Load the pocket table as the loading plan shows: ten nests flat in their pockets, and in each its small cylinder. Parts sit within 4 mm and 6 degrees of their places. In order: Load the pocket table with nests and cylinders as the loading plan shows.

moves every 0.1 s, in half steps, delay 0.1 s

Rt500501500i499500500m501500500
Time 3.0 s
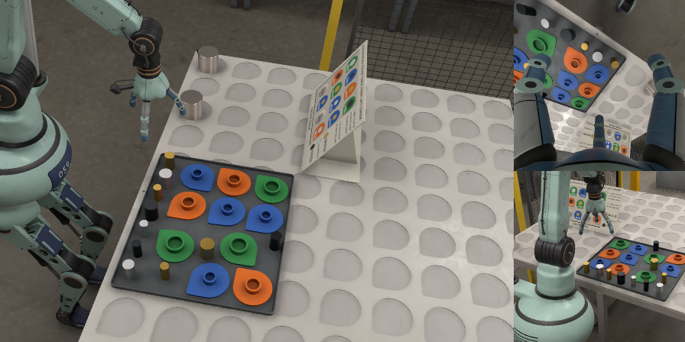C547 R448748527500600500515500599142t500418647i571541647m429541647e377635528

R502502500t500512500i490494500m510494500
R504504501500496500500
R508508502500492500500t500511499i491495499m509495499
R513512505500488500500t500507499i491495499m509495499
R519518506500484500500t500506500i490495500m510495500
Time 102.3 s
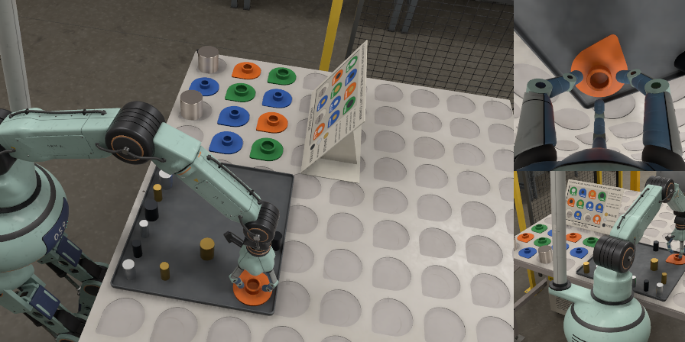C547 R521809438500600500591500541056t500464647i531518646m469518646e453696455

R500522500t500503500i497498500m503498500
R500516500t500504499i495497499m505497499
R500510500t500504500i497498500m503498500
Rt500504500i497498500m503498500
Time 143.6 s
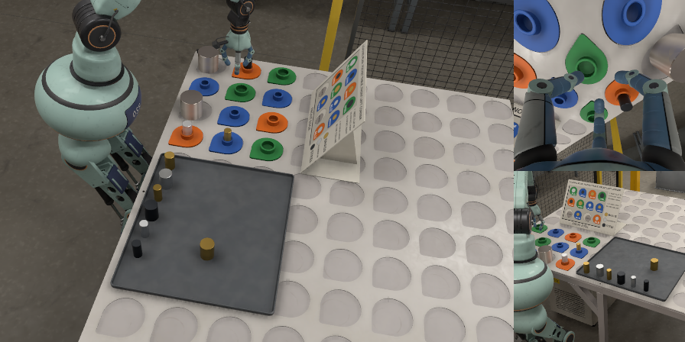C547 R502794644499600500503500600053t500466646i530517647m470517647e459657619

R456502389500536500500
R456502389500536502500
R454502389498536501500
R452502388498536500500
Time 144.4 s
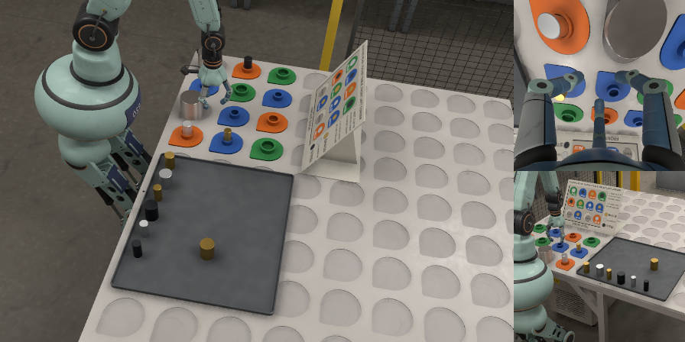C547 R482794595499600501556500583053t500466646i530517647m470517647e452649594

R453502384498538500500
R455502387498536501500
R455502387498536501500
R453502384498538501500
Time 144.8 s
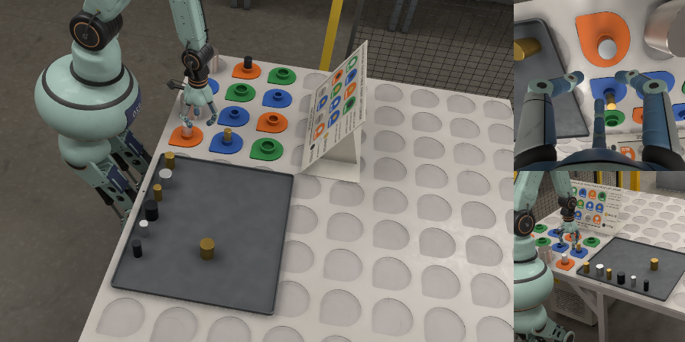C547 R472794570500600501577500564053t500466646i530517647m470517647e448649581

R455504387498536500500
R455506387498536500500
R456506391498536501500
R460508400498532501500
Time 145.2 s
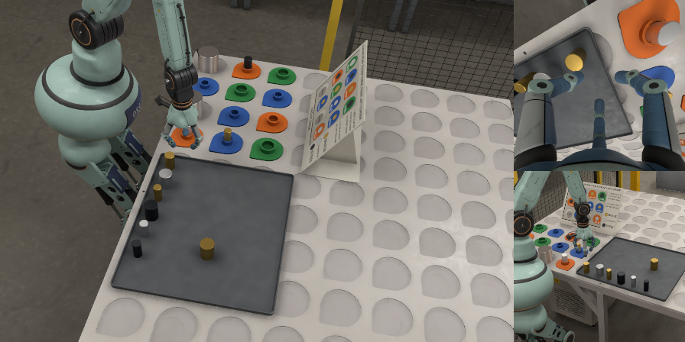C547 R463795546500600501592499540053t500466646i530517647m470517647e444651568

R467510414498526501500
R473512432498522501500
R479512450498516500500
R489512469498510500500
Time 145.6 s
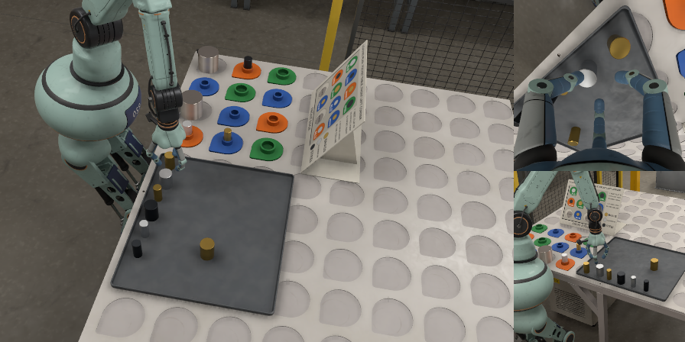C547 R456797529500600500598500522053t500466646i530517647m470517647e441654558

R494510482500506500500
R497506493
R500502498
hold
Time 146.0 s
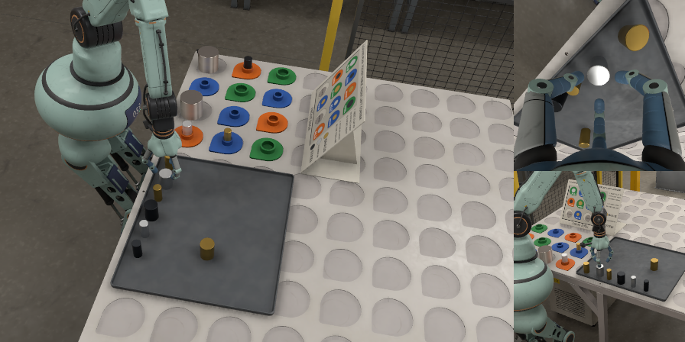C547 R454799526500600501598500518053t500466646i530517647m470517647e441655556

hold
R495514505
R489530510
R490538506
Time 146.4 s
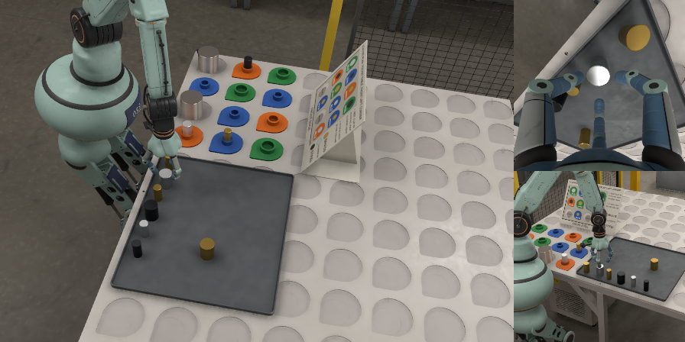C547 R454801526500600500598500518053t500466646i530517647m470517647e442657554

R498536501t500504500i497498500m503498500
R500530500t500506499i492495498m508496498
R500518500t500504500i496497500m504498500
R500508500t500504500i496498500m504498500
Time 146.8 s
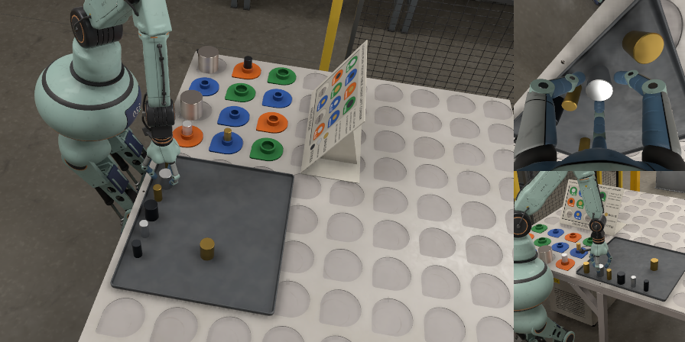C547 R453808527500600500598500518043t500470646i526515646m474515646e445662550

Rt500504501i497498501m502498501
Rt500504500i496498500m503498500
Rt500505500i496498500m504498500
Rt500502499i498499499m501499499
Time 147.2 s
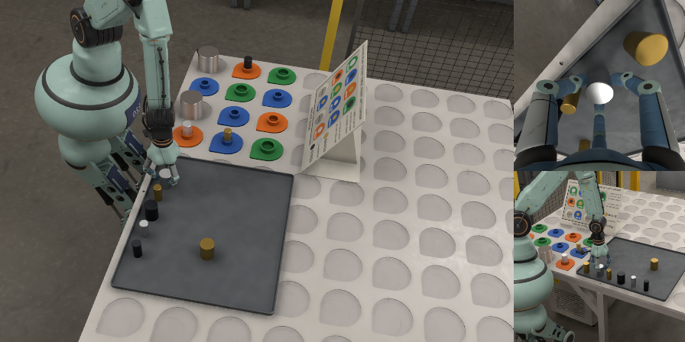C547 R453808527500600500598500518037t500474647i523513647m477513647e445662550

Rt500511495i486492493m514492494
Rt500521490i474485485m525485486
R500498500t500526486i467481478m532482479
R500490500t500520491i474485485m525486486
R501480502t500517493i477487488m523488488
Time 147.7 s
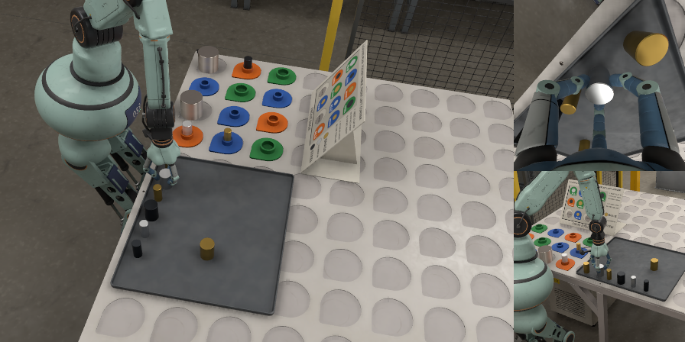C547 R453808527500600500598500518033t500476645i521512646m478512646e445662551

R504464507
R509448514
R521440532t500520491i474485485m526486486
R535438553t500523489i471484482m528484483
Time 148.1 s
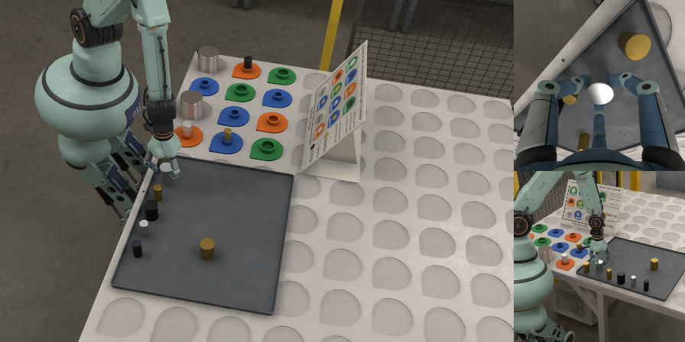C547 R455799529500600500598500518033t500476646i521512646m478512646e442654559

R551448573t500525487i468482479m531483480
R563460591
R568476598500498500500
R569488602
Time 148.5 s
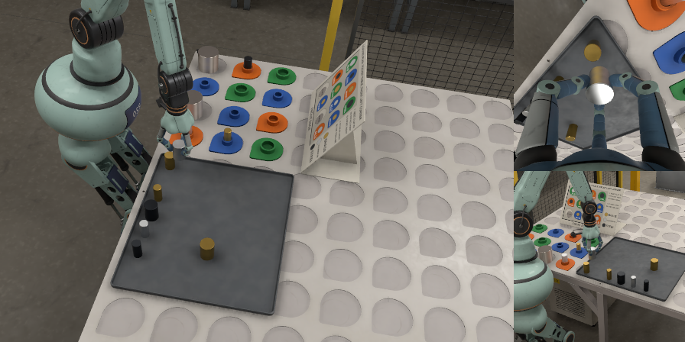C547 R466789547500600499598500518033t500476646i521512646m478513646e442647575

R571498603
R572504605
R572506605502498499500
R572506605
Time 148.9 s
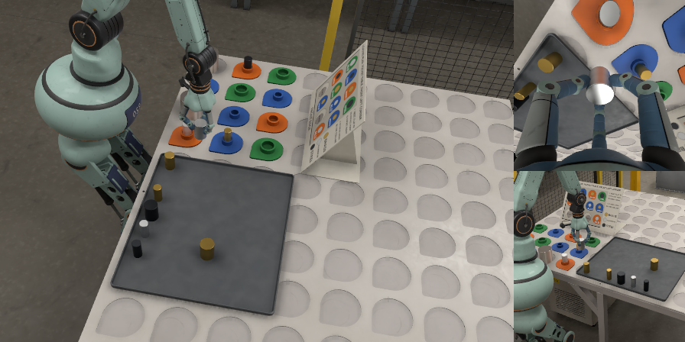C547 R481789569500600499598501519032t500476646i521512646m478513646e448648586

R571508603
R572508605502498500500
R574508607
R570508605
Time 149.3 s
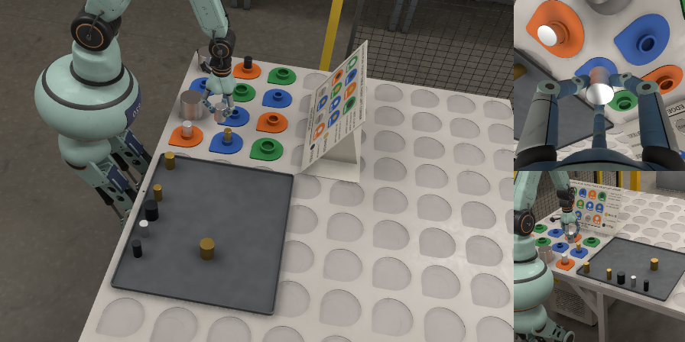C547 R496791592499600499598501521032t500477646i521512646m478513646e456652597

R571508603
R572508605502498499500
R570508605
R571508603
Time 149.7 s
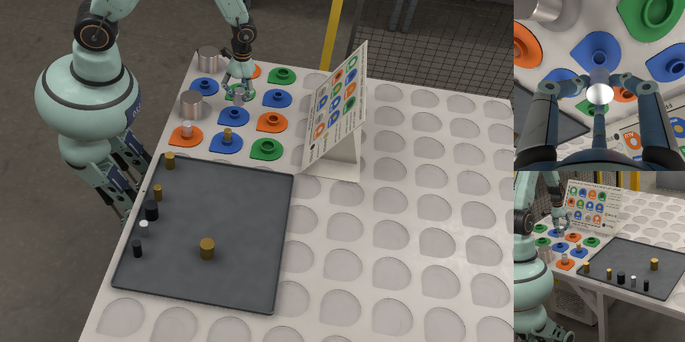C547 R510792614499600499598501521032t500477646i521512646m478513646e463659608

R572508605502498499500
R571508603
R570508605
R570510605
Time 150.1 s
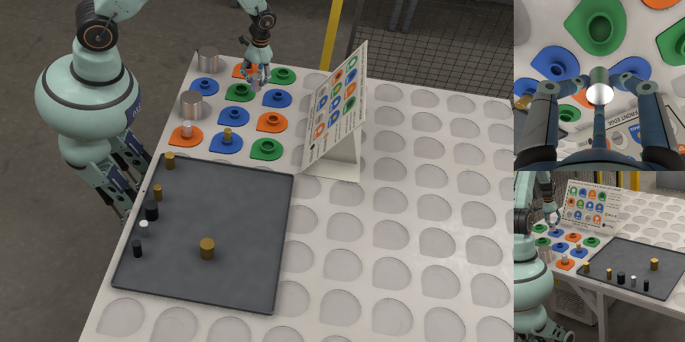C547 R526794637499600499598501522032t500477646i521512646m478513646e471669619

R571510601502498499500
R568510598
R562512588
R554512578
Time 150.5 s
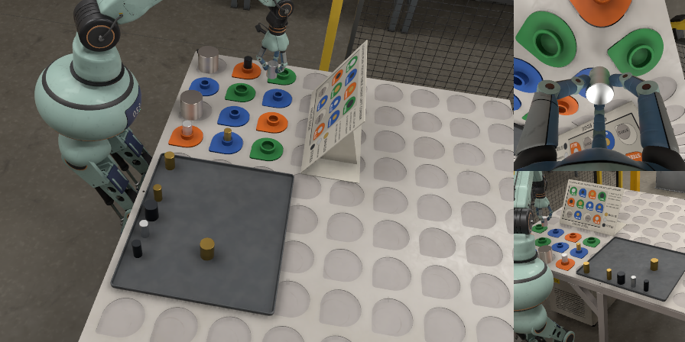C547 R540796659499600500597501523032t500477645i521512646m478513646e477684631

R543514563
R532514547
R520512529500498498500
R511510515
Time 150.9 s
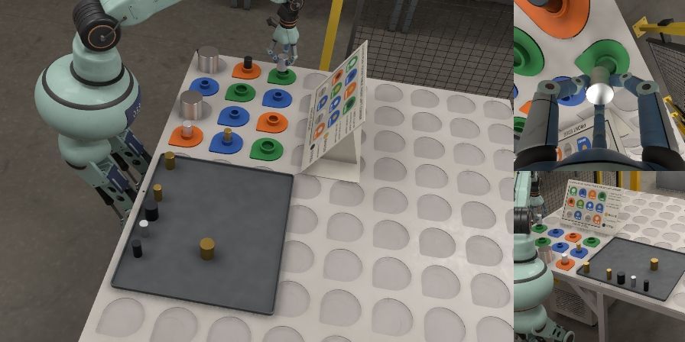C547 R548799672499600500597501523032t500477645i521512646m478513646e480697637

hold
hold
hold
R500510500502500499500
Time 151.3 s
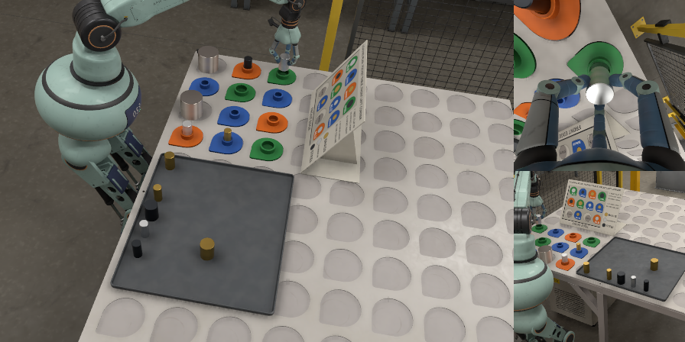C547 R549800673500600500597500524032t500477645i521512646m478513646e480698637

R500522500
R500522500502500500500
R500518500
R500520498
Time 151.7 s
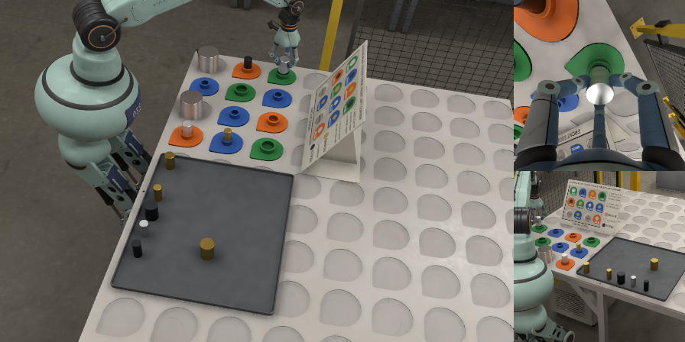C547 R549805673500600501597500524032t500477645i521512646m478513646e481700637

R500524498t500518492i475486486m525487486
R502520500t500506498i491495497m509495497
R500512500t500499500i501500500m499500500
R500504500t500497500i502502500m497501500
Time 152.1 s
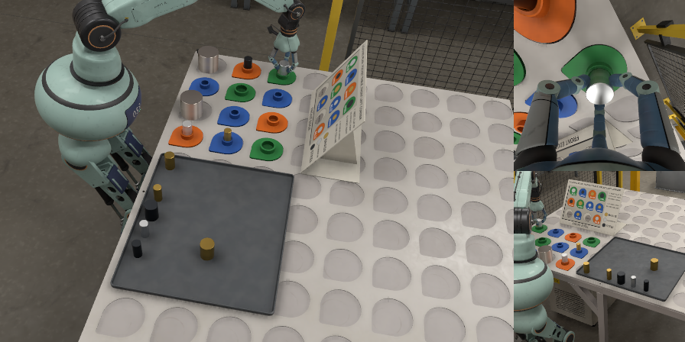C547 R549809673500600501597500524034t500476646i522513647m478513646e482703638

Rt500496500i504503500m496502500
Rt500493500i506504500m494504500
Rm495503500
Ri503502500m497502500
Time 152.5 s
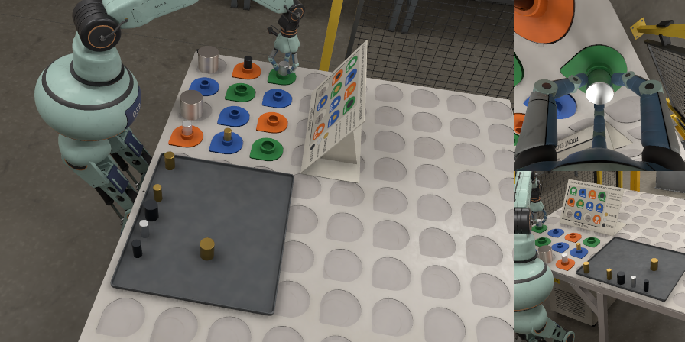C547 R549809673500600501597500524046t500469646i527516647m473516646e482703638

Ri501500500
R500490500
R500476500
R498466500
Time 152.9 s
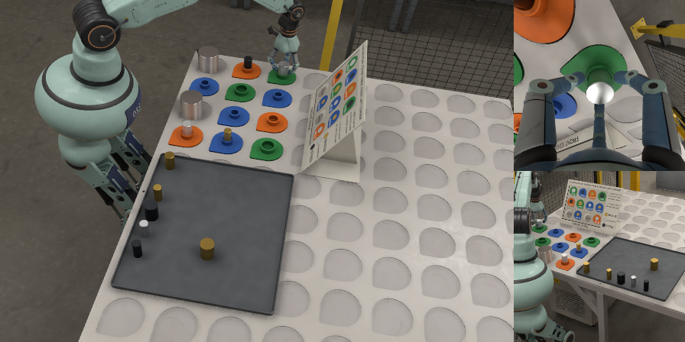C547 R549808673500600501597500524050t500467646i529517647m471517646e482701637

R496464493t500504501i495498500m504498501
R483466476
R470474454t500504500i495498500m504498500
R455478430t500503499i496498499m504498499
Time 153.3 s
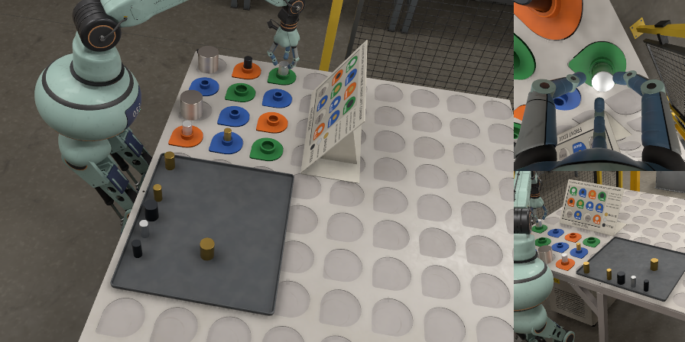C547 R547801669500600501597499524043t500470647i525515647m474515647e479691634

R441482408t500509497i490493496m511494496
R435488399t500503499i497497499m504497499
R432492396t500506498i492495497m508495497
R430496393t500497502i505503502m496502502
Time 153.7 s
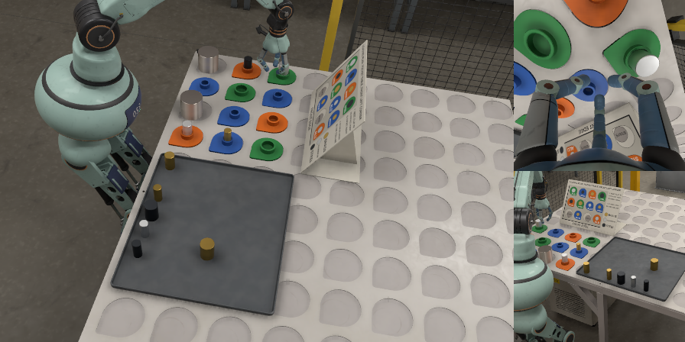C547 R534797649501600502597499524029t500476645i519510645m481511645e474674622

R430498393t500497502
R430498393
R430498393
R432498394498502501500t500499500
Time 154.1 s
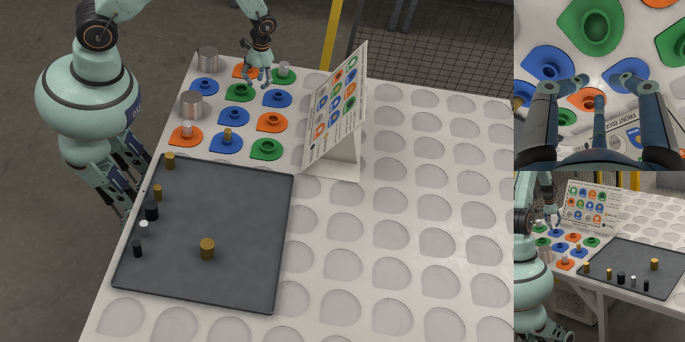C547 R520797626501600502597499524036t500474647i523513646m478513646e468663610

R434500396
R432500396498500501500
R432500394
R432498394
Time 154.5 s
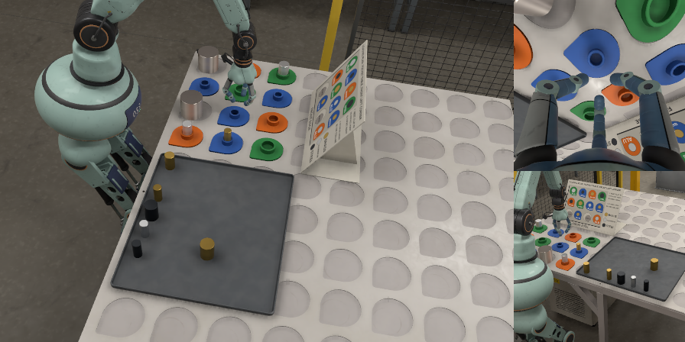C547 R505796603501600501597499523037t500473647i523513646m477513647e462657598

R430498393
R432498396
R432500394
R432500394
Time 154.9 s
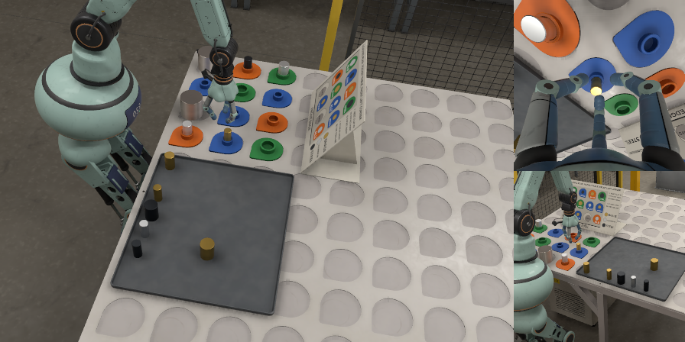C547 R490796580501600501597499523037t500473647i523513646m477513647e456653586

R431500391
R432500394
R432500394
R432500394
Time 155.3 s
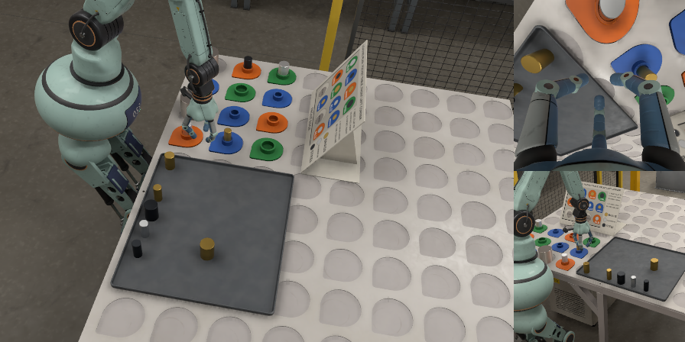C547 R476796556501600501597499523037t500473647i523513646m477513647e449652573

R432500394
R432502394
R436504397
R440506406
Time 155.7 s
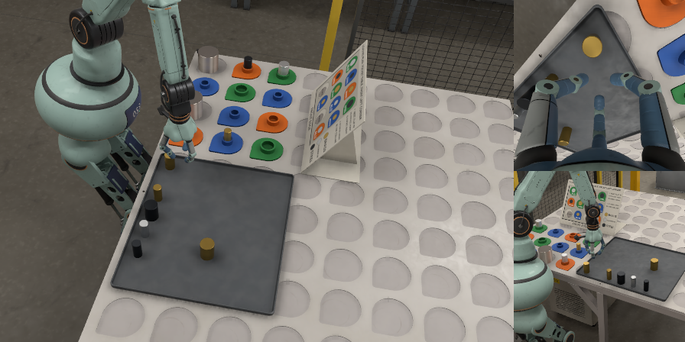C547 R461796533501600501597499523037t500473647i523513646m477513647e442653560

R449506418
R458508433
R469510450498500501500
R479512466
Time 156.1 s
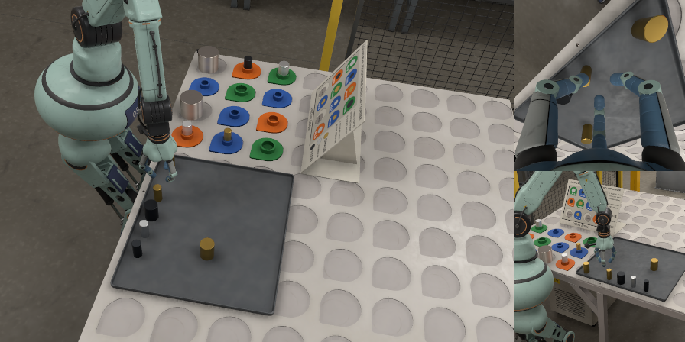C547 R451797517501600501597499523037t500473647i523513646m477513647e438656551

R490512481
R496506493
R499502498
R500500500
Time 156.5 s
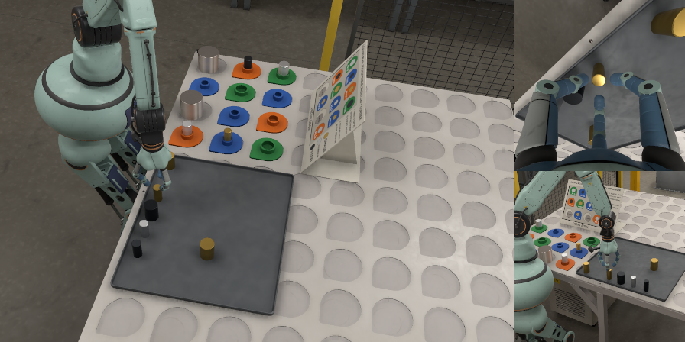C547 R448799513500600500597500523037t500473647i523513646m477513647e437658549

hold
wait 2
R500514500
R500528498
R500536498
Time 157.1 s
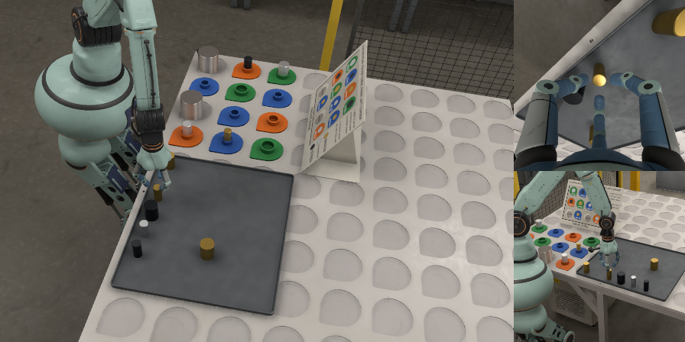C547 R448801513500600500597500523037t500473647i523513646m477513647e438660547

R502538499t500504500i497498500m502499500
R502528500t500506498i494497498m507496498
R500516500t500505500i496498500m504498500
R498508500t500504500i497498500m504498500
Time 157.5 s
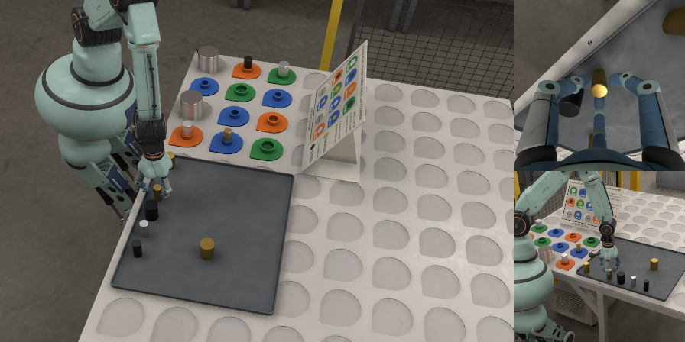C547 R449808513500600500597500523029t500477646i520511646m481511646e440664544

Rt500503501i498499501m503499501
Rt500504500i497498500m503498500
Rt500505500i496498500m504497500
Rt500501500i496498500m502499500
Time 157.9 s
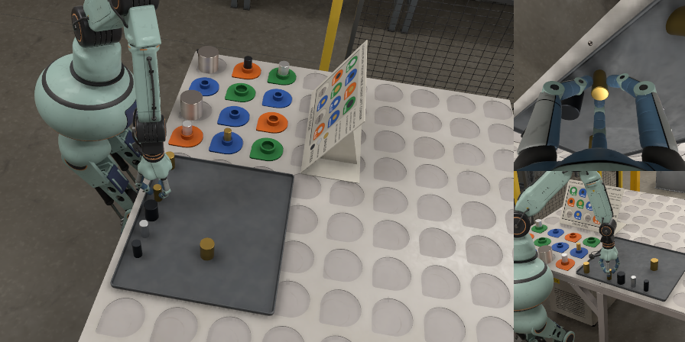C547 R448808513500600500597500523022t500482647i517510647m484510647e440665543

Rt500506497i493496497m508495496
Rt500516492i481489489m520489488
Rt500524486i471483479m530483478
Rt500525485i470483477m530482476
R501498502
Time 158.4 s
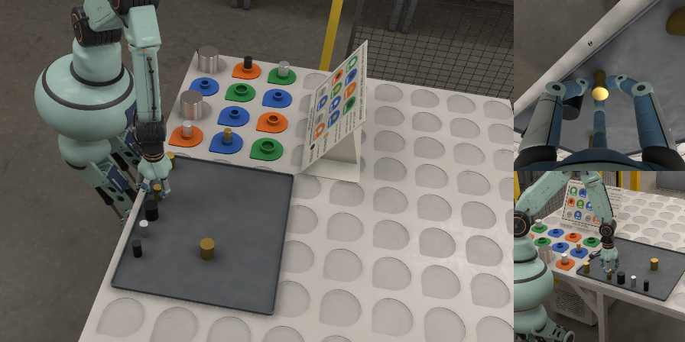C547 R449809513500600500597500523018t500483646i516509646m486509646e441665543

R505494505m529483478
R508488510
R517484523i471482478
R531480536
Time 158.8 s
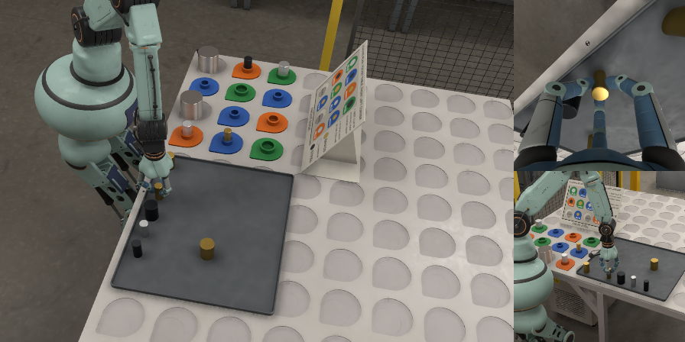C547 R450807514500600500597500523018t500484646i515509646m486509646e441663546

R545478554
R554478570
R561480584
R563480593
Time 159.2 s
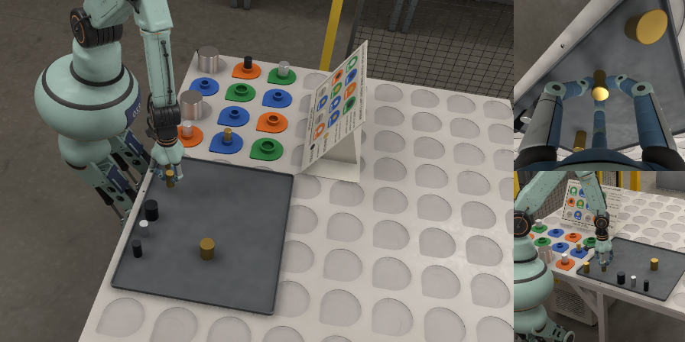C547 R460803527500600500597500523018t500483646i516509646m486509646e447658557

R562480603
R558482606
R553482607
R550482612
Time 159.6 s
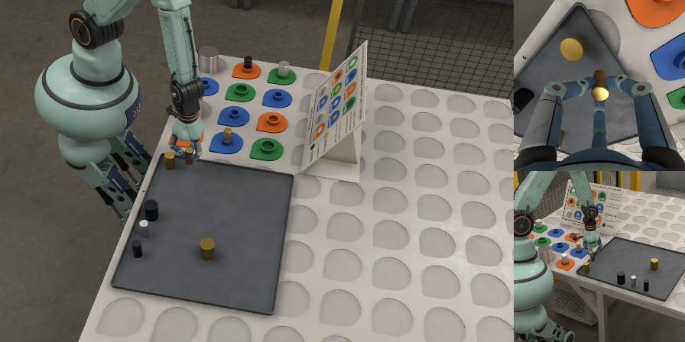C547 R472799550500600499597500523018t500484646i516509646m486509646e451654572

R543482615
R535484615
R530484618
R526482619
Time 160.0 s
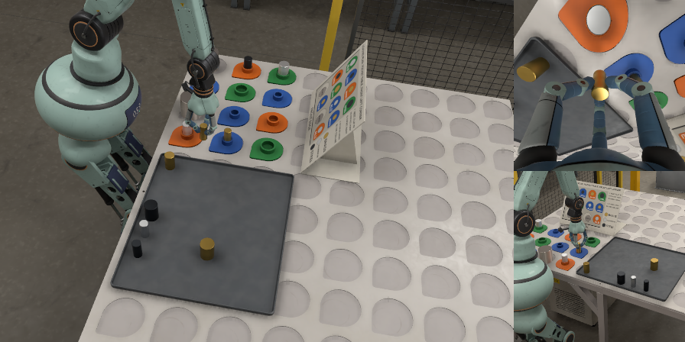C547 R481796575500600499597500523018t500484646i516509646m486509646e453651587

R519482621
R512482624
R504484622
R498486623
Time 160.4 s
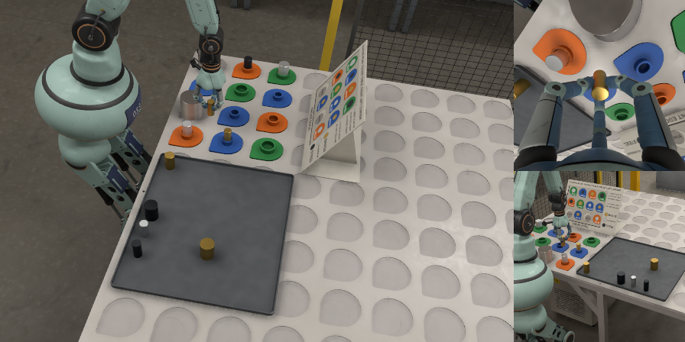C547 R484792601500600499597500523018t500484646i516509646m486509646e451648601

R492488621
R488490621
R483498619502502500500
R478506612
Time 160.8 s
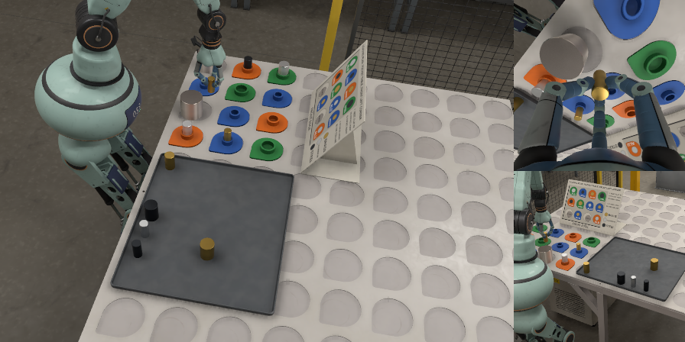C547 R481790627500600499597500523018t500484646i516509646m486509646e449648614

R477516599
R478528585
R484536558
R489540537
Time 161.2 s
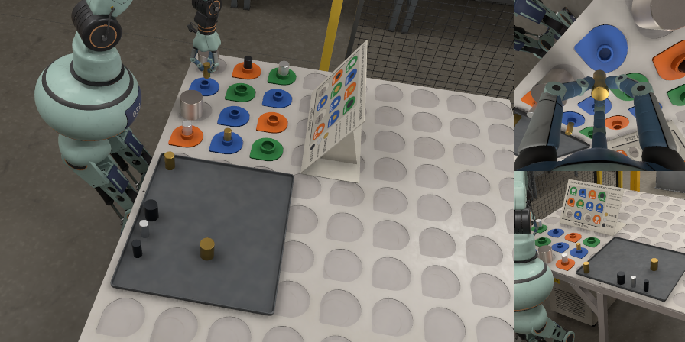C547 R476794647500600499597500523018t500484646i516509646m486509646e451653625

R494532515
R499520506t500523486i471481477
R500508500
R500502500
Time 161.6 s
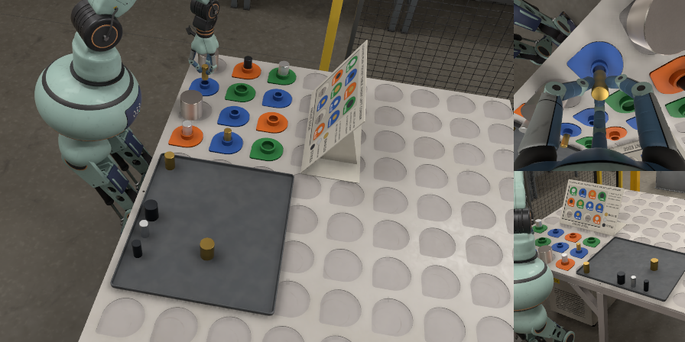C547 R475800650500600500597500523018t500483646i516509646m486509646e454656629

hold
hold
R500508500
R499518498
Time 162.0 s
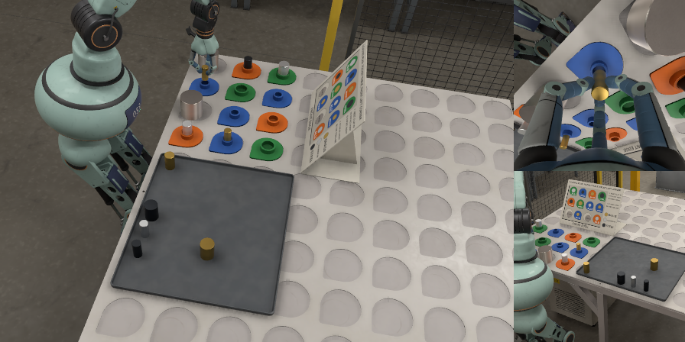C547 R475801650500600500597500522018t500483646i516509646m486509646e455657629

R499520498
R500516500
R500520500
R500524500t500518490i477485484m523487485
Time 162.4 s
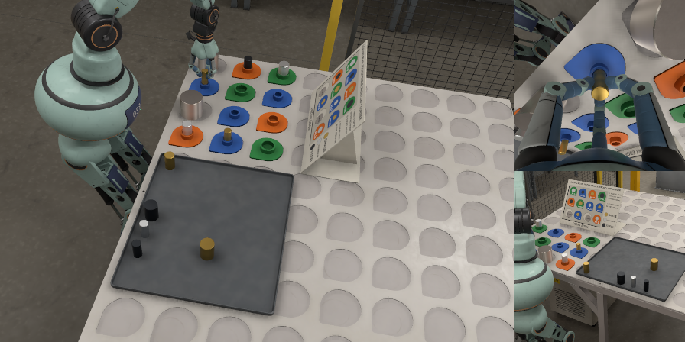C547 R475806650500600500597500522018t500483646i516509646m486509646e458660631

R500520500t500506497i491495496m508495496
R500512500t500499500i501500500m499500500
Rt500497500i503502500m497502500
Rt500496500i504503500m496503500
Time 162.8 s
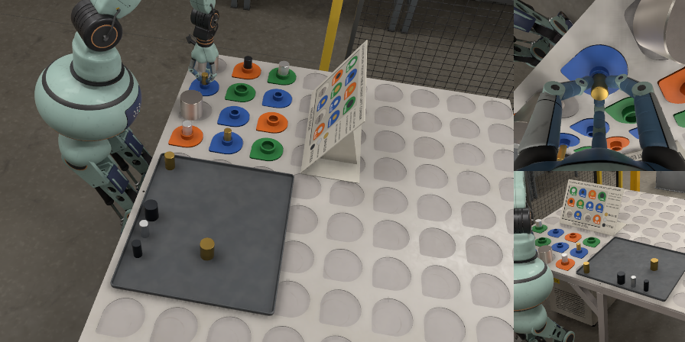C547 R475809650500600500597500522022t500481646i517510646m484509646e460662632

Rt500493500i506503500m493504500
Ri504502500
Rm496502500
hold
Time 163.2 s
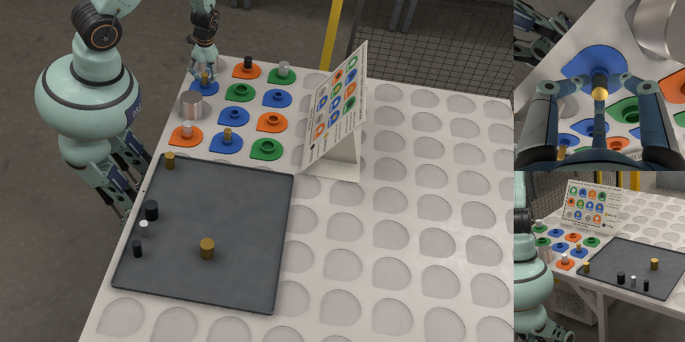C547 R475809650500600500597500522035t500474646i522513646m478513646e460662632

R500490500
R500478498
R502462484
R506450466t500496500i504503500m496502500
